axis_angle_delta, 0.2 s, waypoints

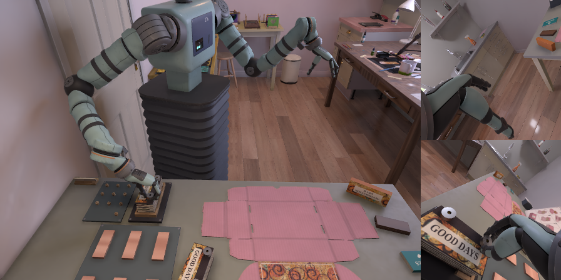R 97 -512 900, 0 1 -100, 98 21 0, 15, tips 12 25 104, 20 53 106, 5 52 104. L 524 184 1116, 0 0 -100, -100 0 0, 81, tips 13 10 103, 18 -89 104, 3 -90 105. Base. Camera 525 -971 1519, -34 75 -57, 92 40 -3

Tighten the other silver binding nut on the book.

right position: 0.0 0.1 -0.1; rotation: -0.13 -0.13 -0.98 2.1; gripper: 1.4; thumb: 0.0 -0.1 0.0; index: 0.0 0.1 0.0; middle: 0.0 0.1 0.0
left position: 0.0 0.0 0.0
base: 0.0 0.0 0.0
